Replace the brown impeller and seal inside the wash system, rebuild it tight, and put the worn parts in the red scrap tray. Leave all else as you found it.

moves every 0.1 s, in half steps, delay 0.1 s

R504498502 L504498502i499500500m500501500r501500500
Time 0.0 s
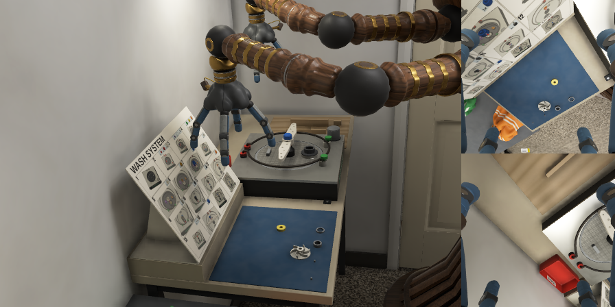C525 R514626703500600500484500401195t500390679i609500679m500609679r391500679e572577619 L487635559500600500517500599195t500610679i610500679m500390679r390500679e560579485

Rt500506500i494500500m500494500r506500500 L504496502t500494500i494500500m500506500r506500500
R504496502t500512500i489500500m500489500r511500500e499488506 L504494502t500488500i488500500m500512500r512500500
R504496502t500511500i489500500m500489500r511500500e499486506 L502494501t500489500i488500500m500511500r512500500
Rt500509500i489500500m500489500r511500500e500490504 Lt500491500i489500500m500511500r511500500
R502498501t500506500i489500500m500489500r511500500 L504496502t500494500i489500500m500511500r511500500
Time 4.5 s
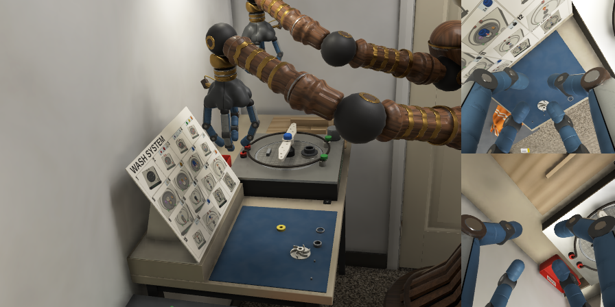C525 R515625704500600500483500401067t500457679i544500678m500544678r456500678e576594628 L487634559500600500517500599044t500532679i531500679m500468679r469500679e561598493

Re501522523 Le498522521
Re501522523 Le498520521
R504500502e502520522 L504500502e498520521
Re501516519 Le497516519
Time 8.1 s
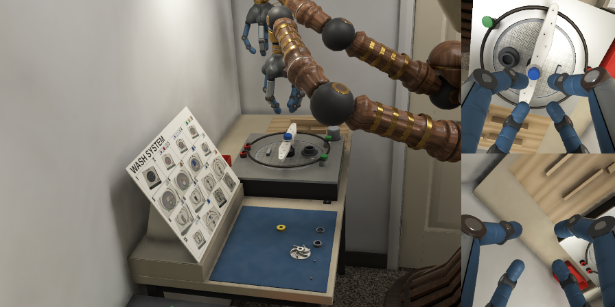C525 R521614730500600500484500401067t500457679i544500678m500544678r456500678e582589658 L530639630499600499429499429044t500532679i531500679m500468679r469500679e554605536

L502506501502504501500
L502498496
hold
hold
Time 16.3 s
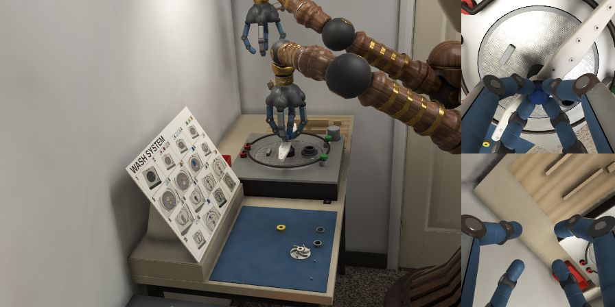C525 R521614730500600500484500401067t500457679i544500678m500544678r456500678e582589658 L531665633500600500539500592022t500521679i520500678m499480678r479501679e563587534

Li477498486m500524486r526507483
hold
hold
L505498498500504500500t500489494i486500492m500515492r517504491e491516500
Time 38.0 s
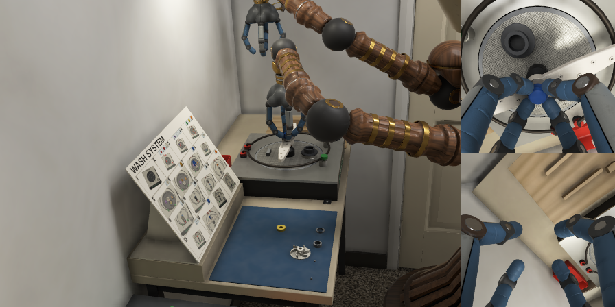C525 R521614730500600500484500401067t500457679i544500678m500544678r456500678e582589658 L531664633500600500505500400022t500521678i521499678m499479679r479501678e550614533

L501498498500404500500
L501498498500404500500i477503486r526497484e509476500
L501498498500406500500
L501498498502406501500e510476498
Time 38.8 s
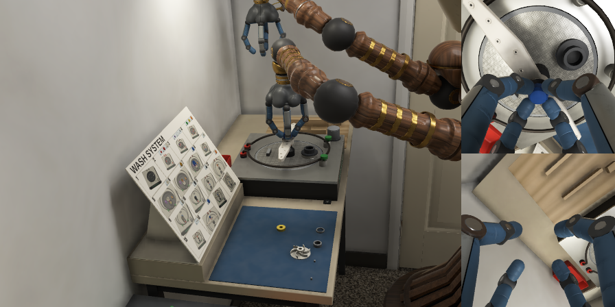C525 R521614730500600500484500401067t500457679i544500678m500544678r456500678e582589658 L531664633500600500600500494023t500521679i521500678m499479679r479501678e555602532

L501498498502402501500
L501498498502400501500e517468502
L503498499502400501500
L503498499500400500500e519468508
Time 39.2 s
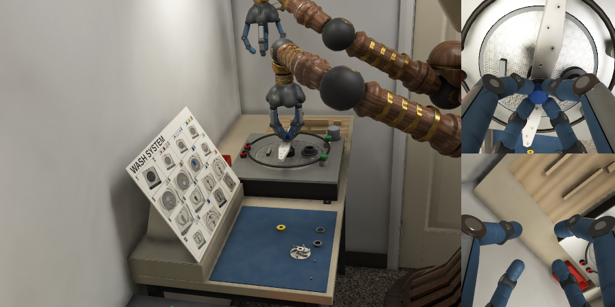C525 R521614730500600500483500401067t500457679i544500678m500544678r456500678e582589658 L531664633500600500577500564023t500521678i521500678m499479679r479501678e559594533

L501498498500406500500
L501496498502440501500
L504492497502478501500e496508500
Lm503526484r526497484
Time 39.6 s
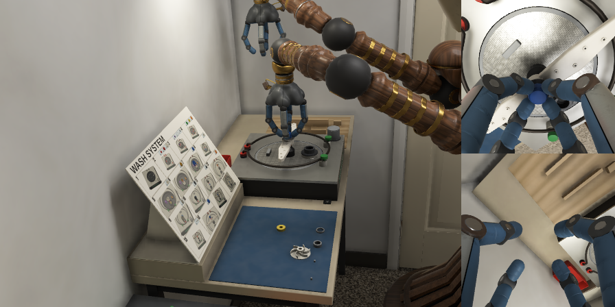C525 R521614730500600500484500401067t500457679i544500678m500544678r456500678e582589658 L531663633500600500521500598023t500521678i521500678m499479679r479501678e563588534

L501496498
hold
hold
hold
hold
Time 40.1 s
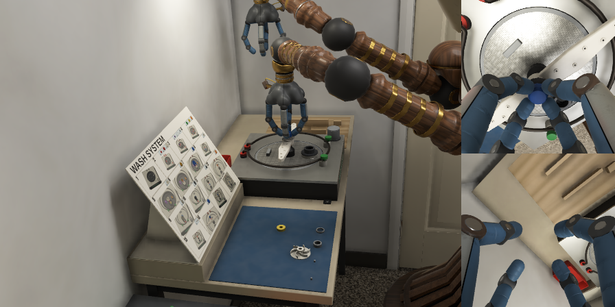C525 R521614730500600500484500401067t500457679i544500678m500544678r456500678e582589658 L531663633500600500521500598023t500521678i521500678m500479679r479500678e563588533

L503500499
hold
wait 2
L500480491500508500500e488518496
L498464478500518500500e480534482
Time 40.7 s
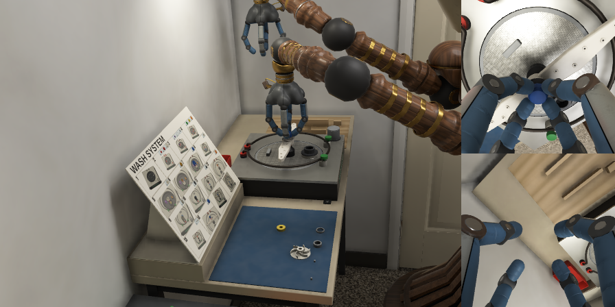C525 R521614730500600500484500401067t500457679i544500678m500544678r456500678e582589658 L531663633500600500521500598023t500521678i521500678m500479679r479500678e563588533

L490462451500528500500e472556460
L481468422500536500500e468572437
L473478395498542499500e482562420
L470486382498548499500e500540411
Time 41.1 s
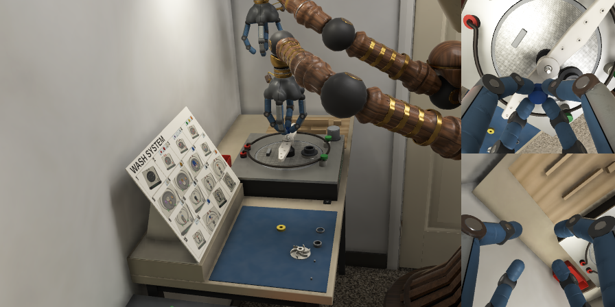C525 R521614730500600500484500401067t500457679i544500678m500544678r456500678e582589658 L529655624500600501540500591023t500521678i521500678m500479679r479500678e558598523

L472492378498550499500e510530410
L472494378498550499500e513532412
L470498377498550499500e520524416
L469500379497548501500e527516419
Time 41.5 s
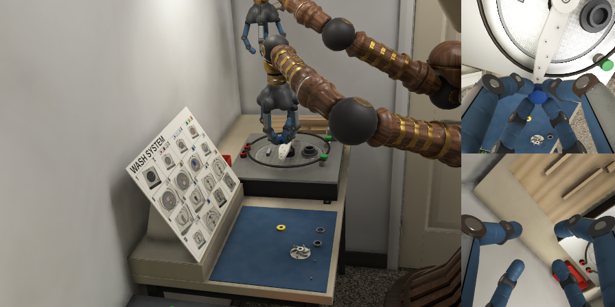C525 R521613729500600500484500401067t500457679i544500678m500544678r456500678e582589658 L522653598500600501571500571023t500521678i521500678m500479679r479500678e560605502

L471498380497548501500e526524426
L471498380498550499500e525530432
L471500380498550499500e525534436
L471500380497548501500e535514439
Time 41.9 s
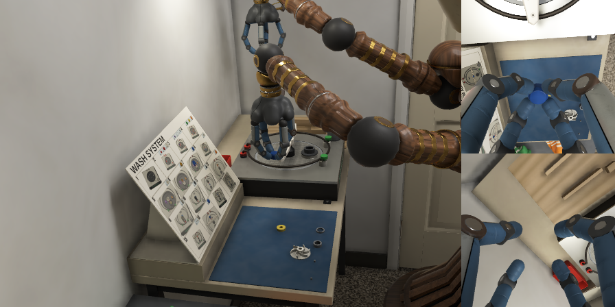C525 R521614729500600500483500401067t500457679i544500678m500544678r456500678e582589658 L515653571500600501592500539023t500521678i521500678m500479679r479500678e567610484

L470504382497548501500e542498443
L472506383498548499500e534512450
L473524386498548499500e534510454
L472542392497548501500e535514455
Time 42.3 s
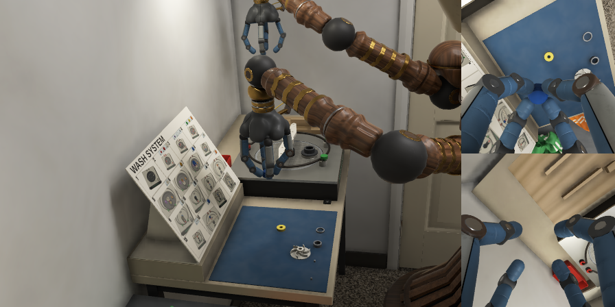C525 R521613729500600500484500401067t500457679i544500678m500544678r456500678e582589658 L509654545500600501600500503023t500521678i521500678m500479679r479500678e576613470

L476562405499550502500e524538459
L481582422499550502500e514562462
L486598442497546501500e508570468
L493602462497544501500e503568477
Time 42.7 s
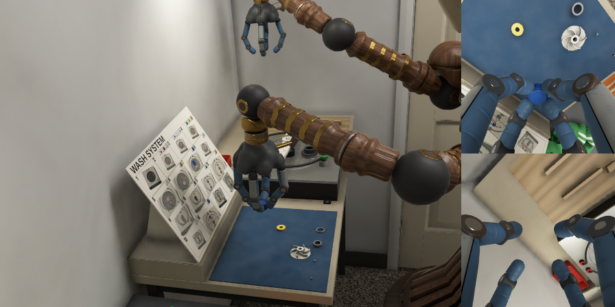C525 R521613729500600500484500401067t500457679i544500678m500544678r456500678e582590658 L503668523500600501594500466023t500521678i521500678m500479679r479500678e583621460

L497594480499540502500e499562486
L500580491499532502500e498554490
L502562496499520502500e495540497
L503546499499508502500e496526500
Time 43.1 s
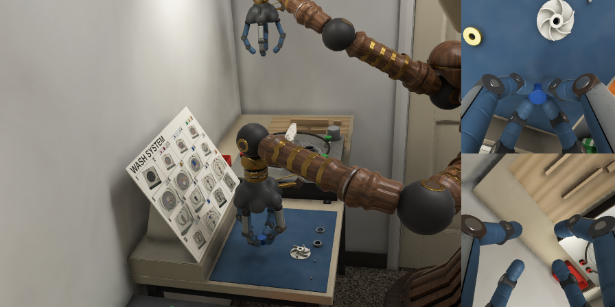C525 R521613729500600500484500401067t500457679i544500678m500544678r456500678e582589658 L501689517500600500580500439023t500521678i521500678m500479679r479500678e584634455

L502528501e495520502
L504512502500500500500t499482490i477503486m502526485r526497484e494514503
L504504502
L502502501
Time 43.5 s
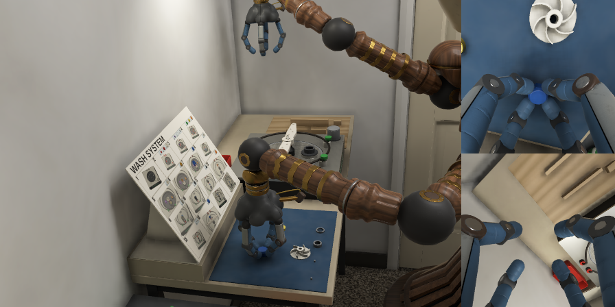C525 R521613729500600500484500401067t500457679i544500678m500544678r456500678e581589658 L501696516500600500577500437023t500521678i521500678m500479679r479500678e585638454

L502500501
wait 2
Lt499491495i488502494m501514493r514498493
Lt500501500i499500500m500501500r501500500
Li501500500m500499500r499500500
Lt500501500i501500500m500499500r499500500
Lt500501499i501500499m500498499r499499499
Lt500502499i502500499m500498499r498499499
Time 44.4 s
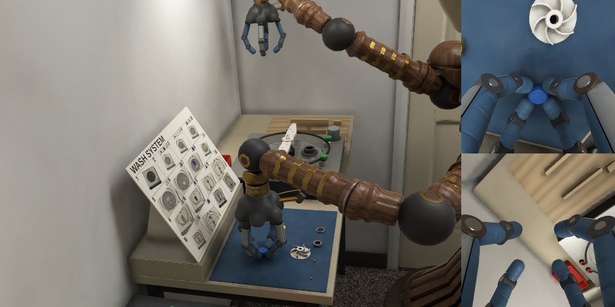C525 R521613729500600500484500401067t500457679i544500678m500544678r456500678e581589658 L501697516500600500577500436027t500523679i523500679m500477679r477501679e585639454

Lt500507500i507500500m500492500r493499500
Li508500500m500491500r493500500
Li505500501m500491501r495500501
hold
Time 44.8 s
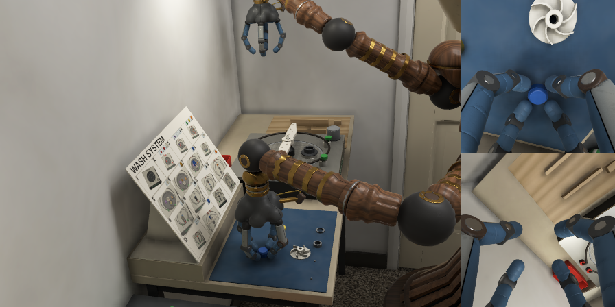C525 R521613729500600500484500401067t500457679i544500678m500544678r456500678e581589658 L501697516500600500577500436037t500528678i529500678m500471678r472500678e585639454

Lt500502500m500499500
Lt500501500m501501500
hold
Lt500499500m500502500
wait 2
L503498504r499500500
L502498505
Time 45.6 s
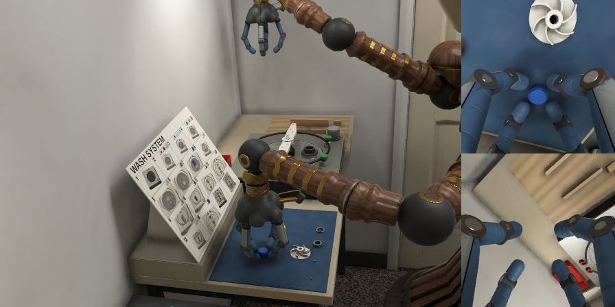C525 R521613729500600500484500401067t500457679i544500678m500544678r456500678e581589658 L501697516500600500577500436041t500530679i531500679m500469679r470500679e585639454

hold
hold
hold
R506506476500496500500 L504478502
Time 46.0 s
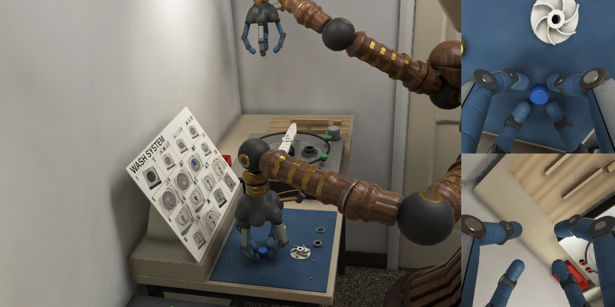C525 R521613729500600500484500401067t500457679i544500678m500544678r456500678e581589658 L501697517500600500577500437041t500530679i531500679m500470679r470500679e584639454

R509514450500490500500 L504458502
R510520422500486500500 L502450501
R514526403500484500500 L502454501e495474509
R516532390501480498500 L502470501
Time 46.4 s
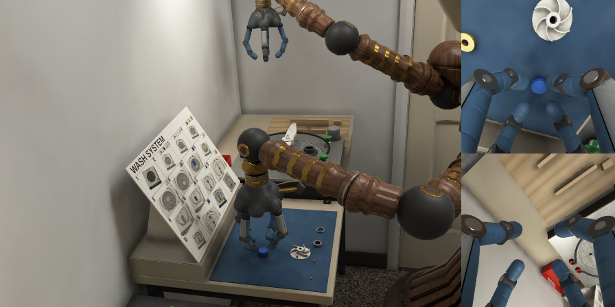C525 R522616719499600500490499401067t500457679i544500678m500544678r456500678e582590646 L501690517500600500577500436041t500530679i531500679m500470679r469500679e584636455

R517532384501478498500
R514532381501478498500
R514532381501478498500
R516534381499478497500
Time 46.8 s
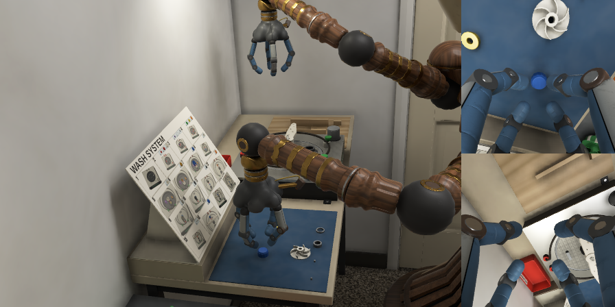C525 R525624694499600500506500400067t500457679i544500678m500544678r456500678e587593620 L501687517500600500577500436041t500530679i531500679m500470679r469500679e584633455

R516534381499478497500
R516536381498478499500
R515538383498478499500e538540416
R516544386501478498500e535546421
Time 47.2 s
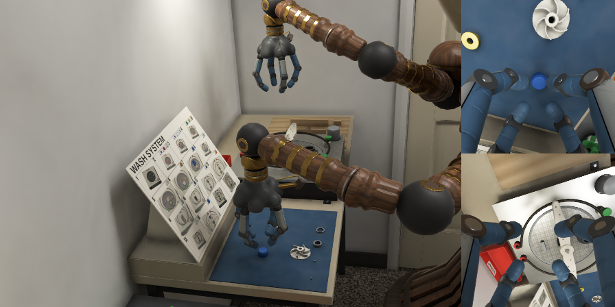C525 R528633664499600500524500403067t500457679i544500678m500544678r456500678e598597598 L501687517500600500577500436041t500530679i531500679m500470679r469500679e584633455

R513556391501478498500e540546426
R512568402498478499500
R512576418498480499500
R511578442498482499500
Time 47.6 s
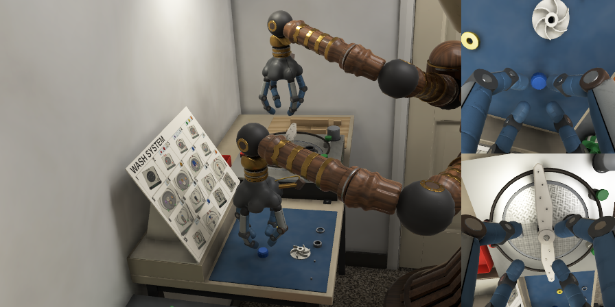C525 R530644643499600501539501408067t500457679i544500678m500544678r456500678e608607581 L501687517500600500577500436041t500530679i531500679m500470679r469500679e584633456

R506574463498486499500
R503562481500490500500
R503546495
R503524499499498502500
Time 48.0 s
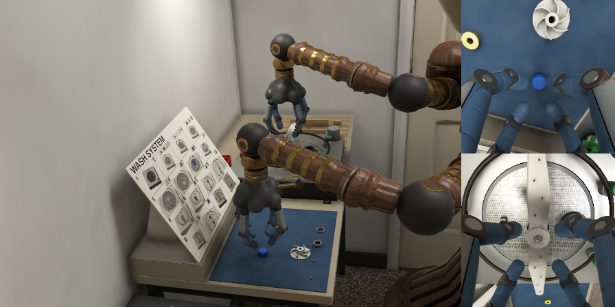C525 R531661633500600500549500413067t500457679i544500678m500544678r456500678e613615573 L501687517500600500577500436041t500530679i531500679m500470679r469500679e584633456

hold
hold
R504498502500500500500
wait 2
R503498504
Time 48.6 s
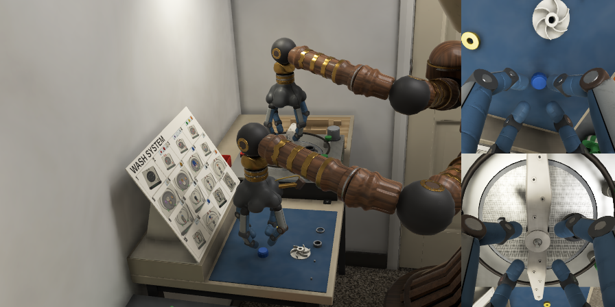C525 R532664633500600500549500413067t500457679i544500678m500544678r456500678e613617572 L501687517500600500577500436041t500530679i531500679m500470679r469500679e584633456

hold
R503498504
hold
hold
R504514502
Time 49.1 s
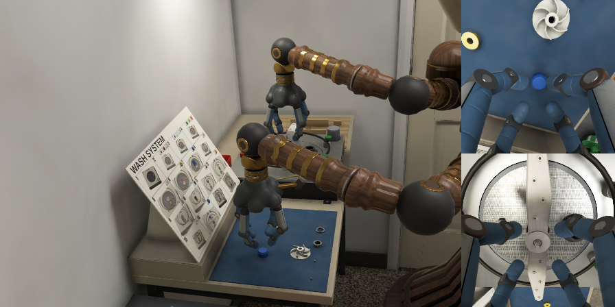C525 R532663633500600500549500413067t500457679i544500678m500544678r456500678e613617572 L501687517500600500577500436041t500530679i531500679m500470679r469500679e584633456

R504530502
R503532504
R503524504500502500500
R504514502
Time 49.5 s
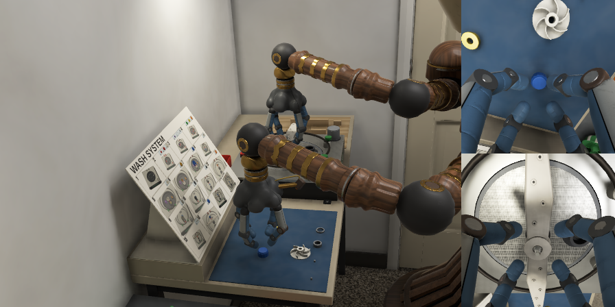C525 R532668633500600500549500413067t500457679i544500678m500544678r456500678e613619571 L501687517500600500577500436041t500530679i531500679m500470679r469500679e584633456

hold
R502498501
hold
hold
hold
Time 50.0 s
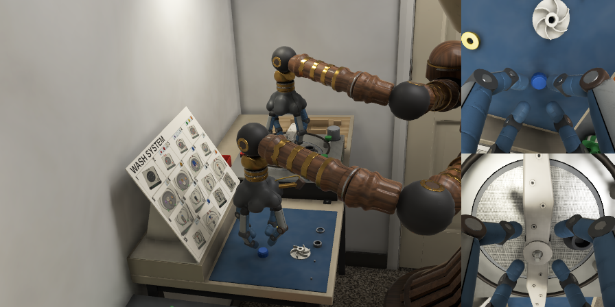C525 R532670633500600500549500413067t500457679i544500678m500544678r456500678e613620571 L501687517500600500577500436041t500530679i531500679m500470679r469500679e584633456

Rt500505500i496500500m500496500r504500500
hold
Rt500505500i496500500m500496500r504500500
Rt500505500i496500500m500496500r504500500
Rt500505500i496500500m500496500r504500500
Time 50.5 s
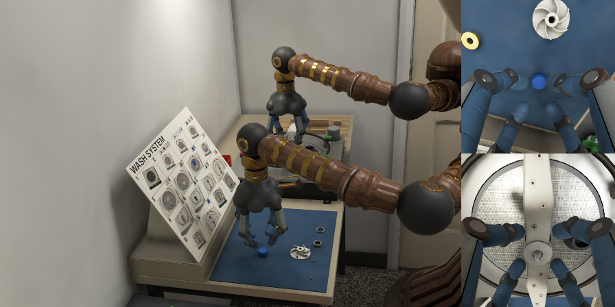C525 R532670633500600500549500413059t500462679i540500678m500540678r460500678e613620571 L501687517500600500577500436041t500530679i531500679m500470679r469500679e584633456

Rt500505500i496500500m500496500r504500500
Rt500505500i496500500m500496500r504500500
Rt500502500i496500500m500496500r504500500
Rt500499500i501500500m500496500r504500500
